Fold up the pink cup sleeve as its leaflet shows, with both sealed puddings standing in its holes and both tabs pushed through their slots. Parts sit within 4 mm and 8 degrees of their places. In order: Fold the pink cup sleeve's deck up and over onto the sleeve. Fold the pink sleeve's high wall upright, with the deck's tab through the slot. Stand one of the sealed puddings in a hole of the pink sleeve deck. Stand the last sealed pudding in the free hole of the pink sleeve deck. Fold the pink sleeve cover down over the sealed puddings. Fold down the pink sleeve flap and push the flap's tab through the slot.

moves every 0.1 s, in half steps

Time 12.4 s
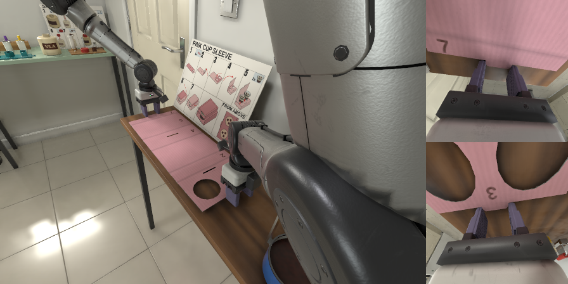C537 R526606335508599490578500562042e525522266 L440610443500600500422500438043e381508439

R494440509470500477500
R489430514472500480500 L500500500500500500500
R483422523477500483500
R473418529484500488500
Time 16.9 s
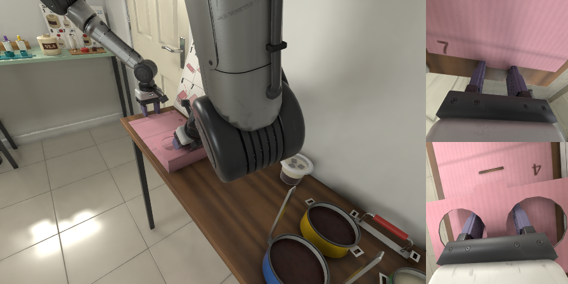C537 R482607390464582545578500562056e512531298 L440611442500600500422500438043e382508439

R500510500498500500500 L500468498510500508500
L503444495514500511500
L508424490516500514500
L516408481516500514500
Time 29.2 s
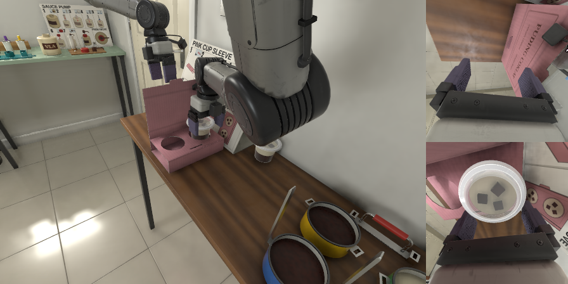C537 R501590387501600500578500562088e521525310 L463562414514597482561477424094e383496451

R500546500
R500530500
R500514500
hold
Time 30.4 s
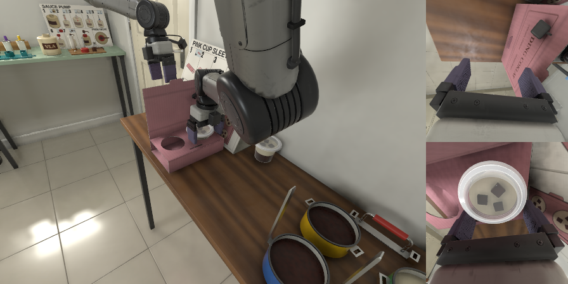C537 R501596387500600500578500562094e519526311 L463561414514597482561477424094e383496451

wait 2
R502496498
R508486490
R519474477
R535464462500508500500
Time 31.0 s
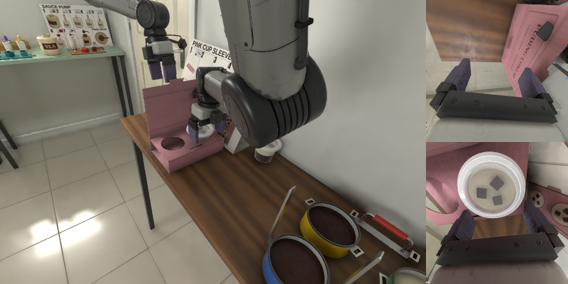C537 R503594385500600500578500562094e521526308 L463561414514597482561477424094e383496451

R547460451500516500500
R560470439500524500500
R567482432500530500500
R572490429498536500500
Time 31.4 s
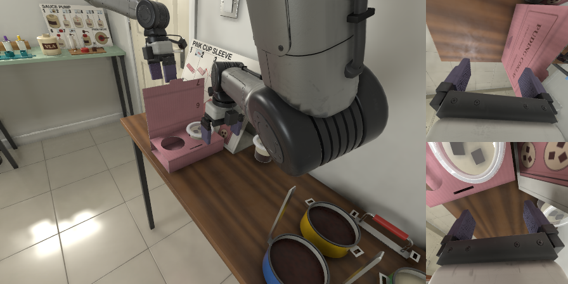C537 R515587373501600500587499549094e528524294 L463561414514597482561477424094e383496451

R575490436498536500500
R580494460500536500500
R584496487500536500500
R588498517500536500500
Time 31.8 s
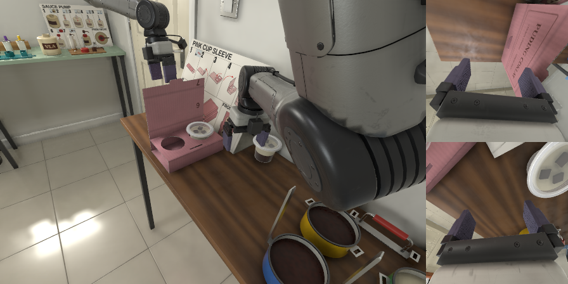C537 R531586364501600500597500525094e533522285 L463562414514597482561477424094e383496451

R589500535500534500500
R587502541500534500500
R578504537500530500500
R550514523500520500500
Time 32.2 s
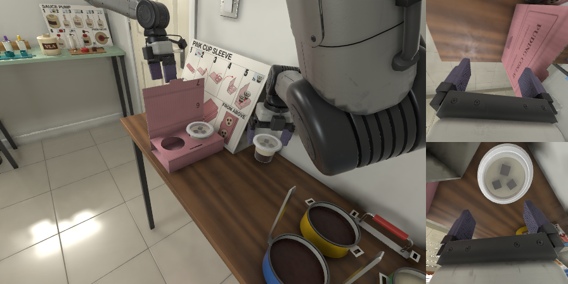C537 R549586372500600500600500501094e536520294 L463561414514597482561477424094e383496451

R522524511
R502520502
R500508500500500498500
hold
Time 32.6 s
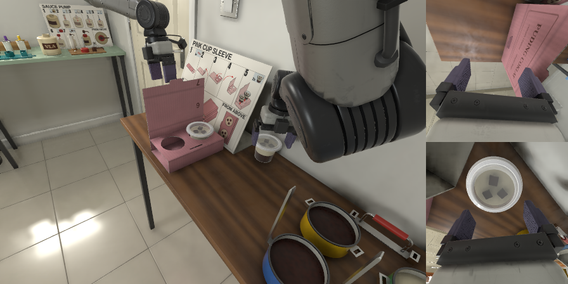C537 R552590373500600500600500497094e535520297 L463561414514597482561477424094e383496451

hold
hold
hold
R500514500
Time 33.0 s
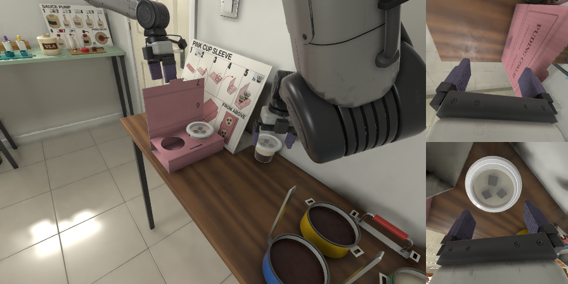C537 R552590373500600500600500497094e535520296 L463561414514597482561477424094e383496451

R502528500
R500532502
R500528502502500500500
R500518500
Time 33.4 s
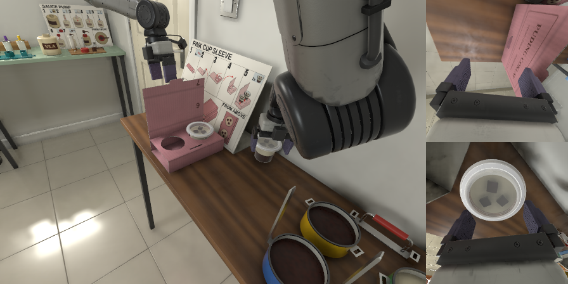C537 R552596373500600500600500497094e534521299 L463561414514597482561477424094e383496451

hold
hold
R502498500500500500478
R500500500
hold
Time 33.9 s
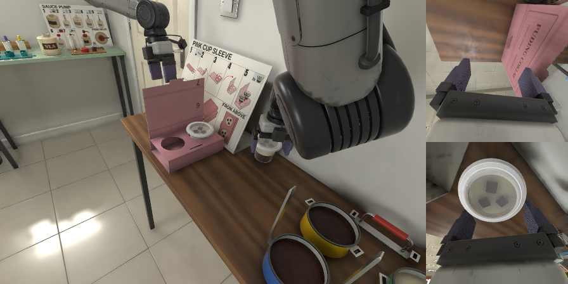C537 R552596373500600500600500497091e534521299 L463561414514597482561477424094e383496451

hold
hold
hold
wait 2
R496476499
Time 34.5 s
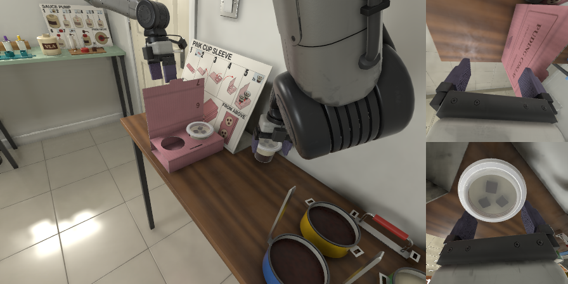C537 R552596373500600500600500497086e533521299 L463561414514597482561477424094e383496451

R491448496
R484422488500498500500
R469414481500496500500e520490453
R443434468500484500500
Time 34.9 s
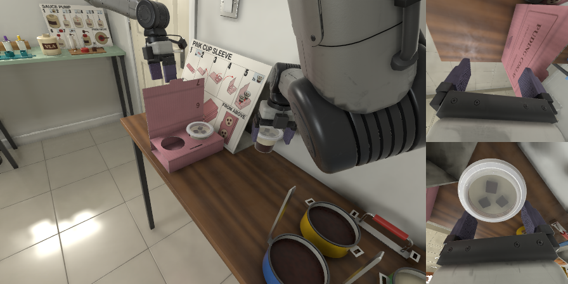C537 R548582371501600500600499499086e536520292 L463561414514597482561477424094e383496451

R420462454500470502500
R402486453500464502500
R394496461500462502500
R390502479500462500500
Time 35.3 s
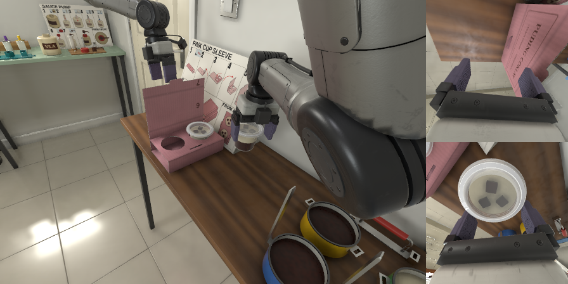C537 R529577362500600500598500522086e535521281 L463561414514597482561477424094e383496451

R388504491500464500500
R385506500500466502500
R385506502500464502500
R387506505500464500500
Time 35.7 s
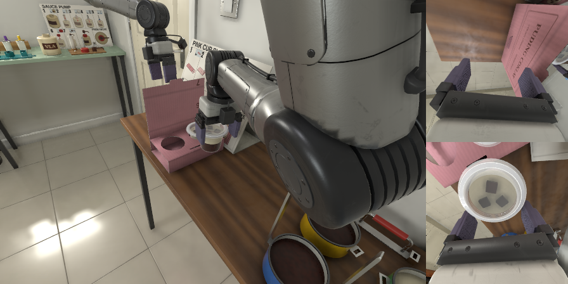C537 R509578361500600500590500543086e528524283 L463562414514597482561477424094e383496451

R390506507500466500500
R403508524500476502500
R422510541500486502500
R448508544502494500500
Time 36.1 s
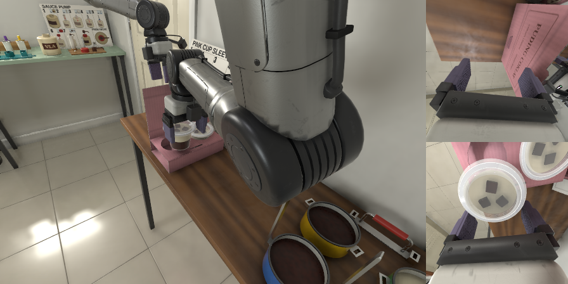C537 R486581366500600499579501562086e519529292 L463562414514597482561477424094e383496451

R468506534
R486502517
hold
hold
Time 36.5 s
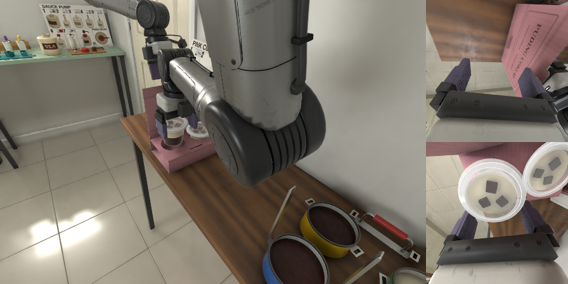C537 R481582370500600500578500562086e516530296 L463561414514597482561477424094e383496451

hold
R500500500
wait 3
R500520500
R500542502
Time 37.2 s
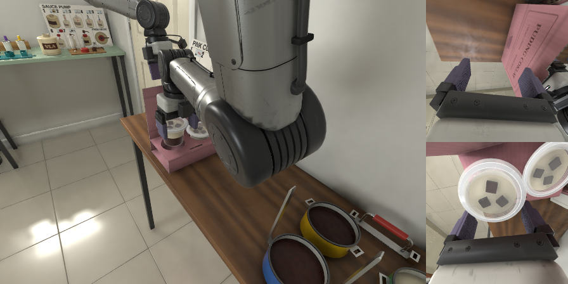C537 R481583370500600500578500562086e515530296 L463561414514597482561477424094e383496451

R498556502
R497554503
R498544502
R500530500
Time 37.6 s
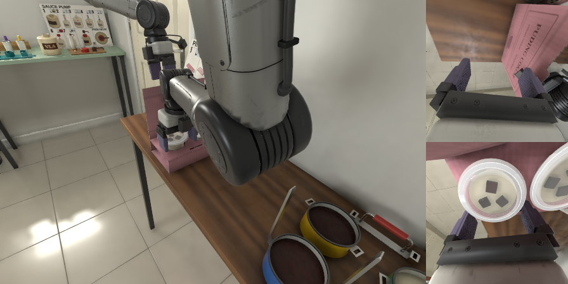C537 R481594371500600500578500562086e513531298 L463561414514597482561477424094e383496451

R500516500
R500504500
hold
hold
R500502500498500500514
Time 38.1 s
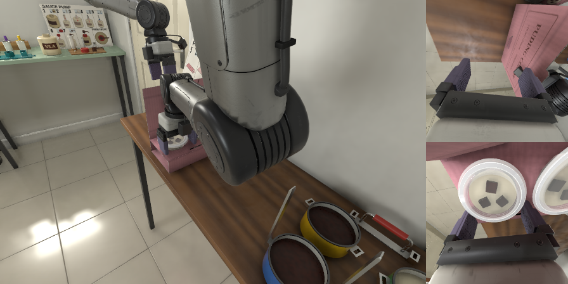C537 R481596371500600500578500562086e512531298 L463562414514597482561477424094e383496451

hold
hold
hold
hold
hold
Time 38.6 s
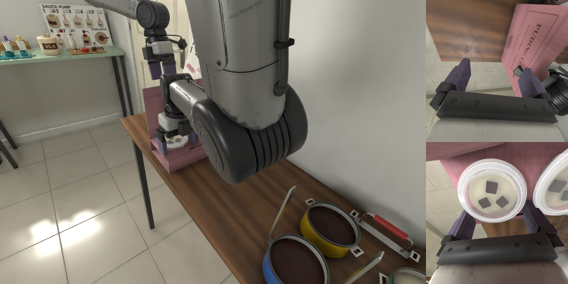C537 R481596371500600500578500562094e512531298 L463562414514597482561477424094e383496451

R508496493502500502500 L503516497
R522486482505500503500 L506542491
R545478469510500508500 L517552479
R567472463516500514500 L528544465
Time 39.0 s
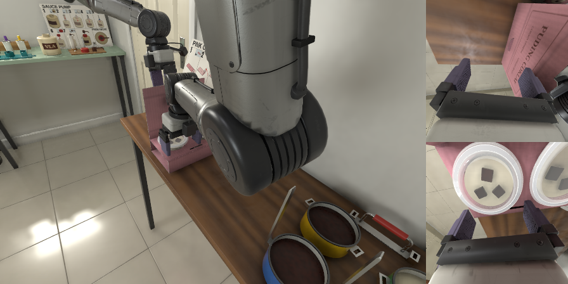C537 R485594368497600503578500562094e517530292 L465568412514597482561477424094e385500448

R584476462521500517460 L538528455
R589482468523500517460 L541518449
R577490473519500514460 L542520448
R557494483514500511500 L542528448e549540470
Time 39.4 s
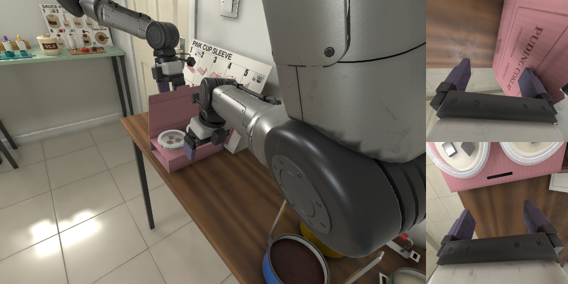C537 R502590361486597518578500562090e529523277 L473573402514597482561477424094e393509442

R533498489509500508460 L537540451
R513500495503500503460 L534548454
R502500498500500500460 L531556460
R498500500500500500460 L528560463
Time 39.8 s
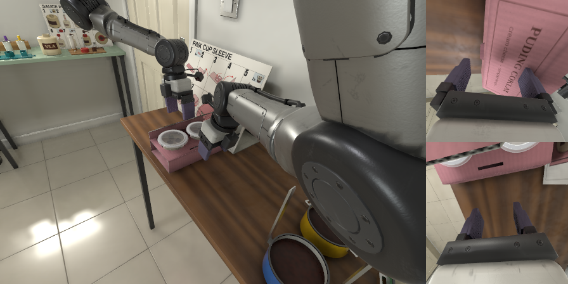C537 R507589359483596521578500563054e532521273 L480583392514597482561477424093e402517434

R500500500500500500460 L522556472500502500500
R500500500500500500460 L514548483
R500500500500500500464 L506534493
L500516498
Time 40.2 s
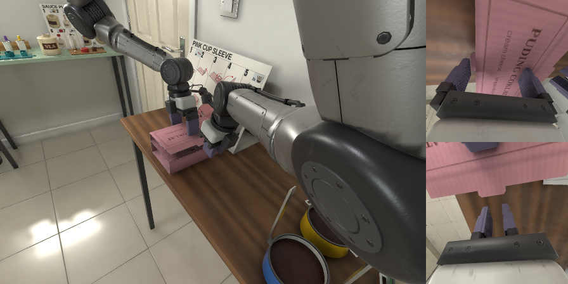C537 R507589360483596521578500563022e532521273 L484592388514597482560477424094e407521429

hold
hold
hold
R489502514493502494500
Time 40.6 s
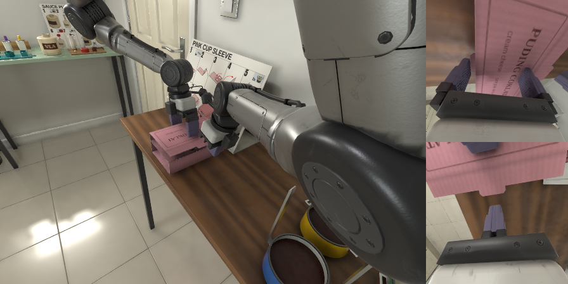C537 R507589359483596522578500563000e532521273 L484593388514597482560477424094e407521428

R478504526486502489500
R475510530488500489500
R484518519491500494500
R494528507 L503496497
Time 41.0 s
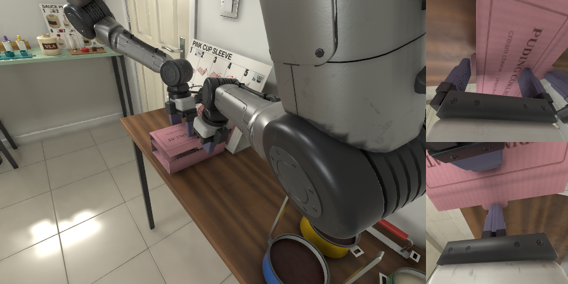C537 R503592364489598514578500562000e528524281 L484593388514597482560477424094e407521428

R497530503 L505492495
R498532500 L505488495
R498534500 L505488495
R500536498 L505488495
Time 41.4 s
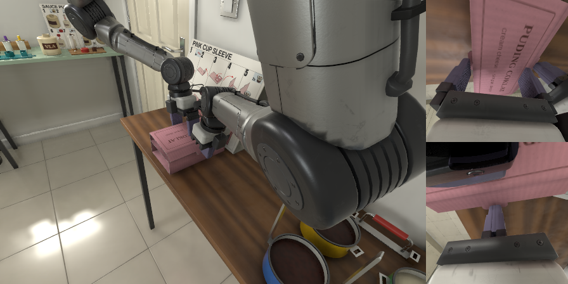C537 R502598365489598514579500562000e526525283 L484591387514597482560477424094e407521428

R498532500 L506490493
R495514503 L503492495
R490494510
R486482516 L503498497
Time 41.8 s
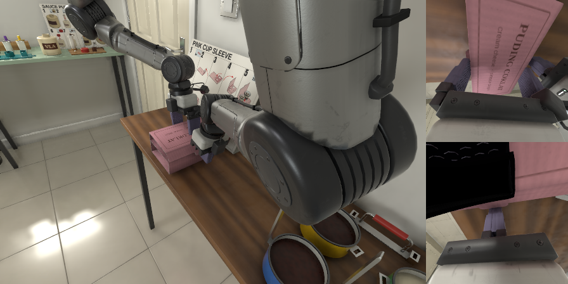C537 R502601365489599513579501562000e525526285 L485590387513598483560478423094e408522428

R486482519
R486488519
R486494516
R492498510
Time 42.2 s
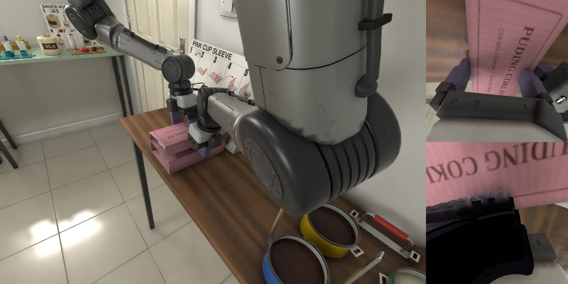C537 R500599368489599513579501562000e524527287 L485590387513598483560478423094e408522428

hold
hold
hold
hold
R495498505 L503502497
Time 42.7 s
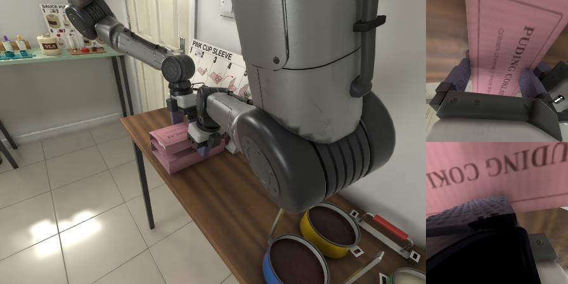C537 R499599368489599513579501562000e524527287 L485590387514598482560478423094e408522428

R492498509 L503504497
R490496510 L503506497
R492496509 L503508497
R492496507 L503510497
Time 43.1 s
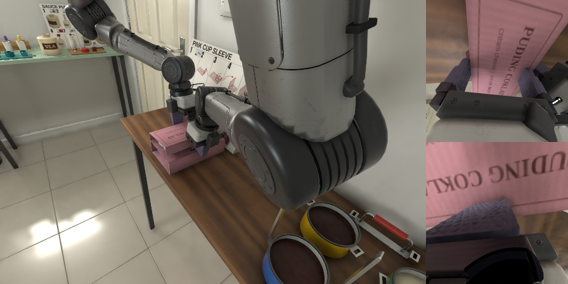C537 R498599369489599513579501562000e523527288 L485591387514597482560478423094e408522428

L503512497
L503512497
L503512495
L501510494
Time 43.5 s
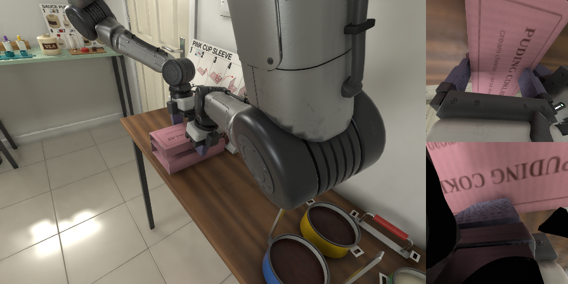C537 R498599369489599513579501562000e523527288 L485592387514597482560478423094e408522427

L501512494
L501512494
L501512494
hold
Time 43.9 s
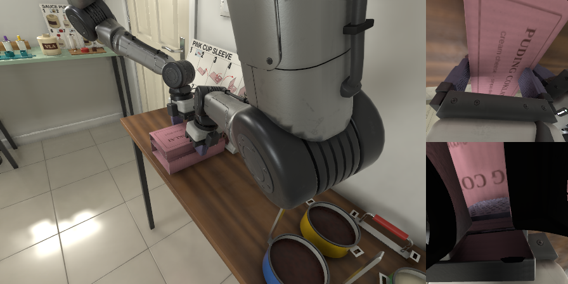C537 R498599370489599513579501562000e523527289 L485594387514598482560478423094e409522427

hold
hold
R508490490 L492484500500500500500e494492511
R519482476500500500540 L483462505e483484523
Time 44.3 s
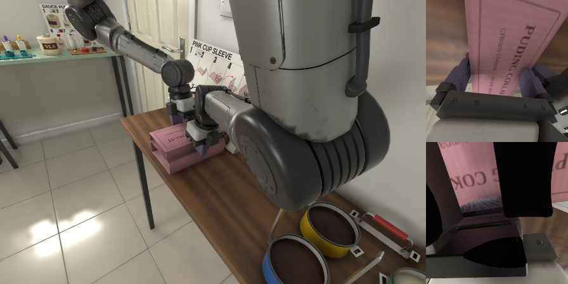C537 R499597368489598513579501562000e523527288 L484592387514597482560478423094e408522427

R533470458500502498540 L470436506e469478530
R539460453500500500540 L463424502
R539454451500500500540 L465432499
R536456456500500500540 L478454499
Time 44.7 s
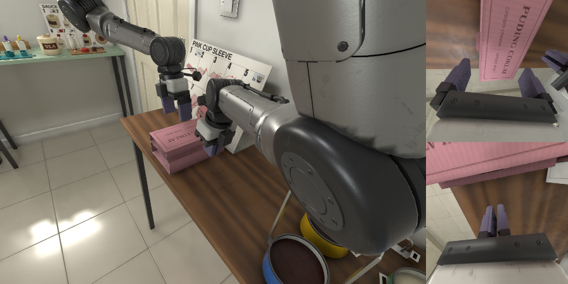C537 R506589359490599513579500561011e530523278 L478578387514597483560478423094e401518433

R525464467500500500540 L488476499
R517476477500500500540
R508488490500500500540
R503498497500500500540
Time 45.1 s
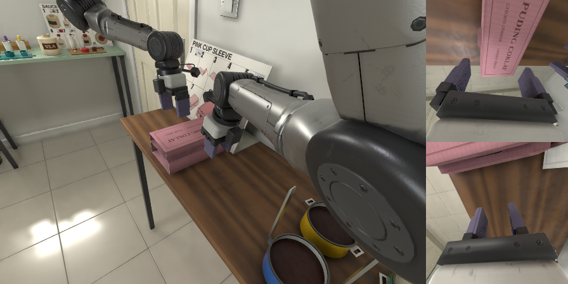C537 R509585355490599513579500562047e534519272 L477576387514597482560478423094e400517434

R500500500500500500540
R500500500500500500540
R500500500500500500534
hold
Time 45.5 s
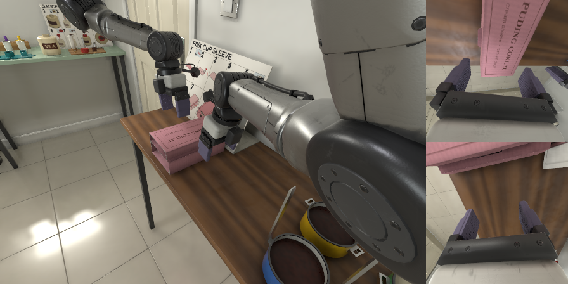C537 R509585355490599514579500562083e534519272 L477576387514597482560478423094e400517434

hold
hold
hold
hold
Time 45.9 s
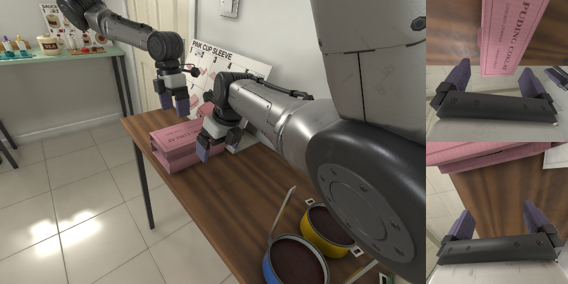C537 R509585355490599514579500562094e534519272 L477576387514597482560478423094e400517434

hold
hold
hold
hold
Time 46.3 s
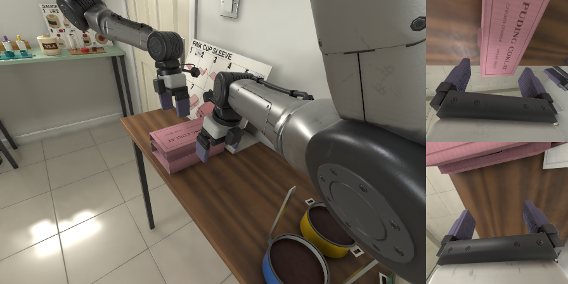C537 R509585355490599514579500562094e534519272 L477576387514597482560478423094e400517434

done
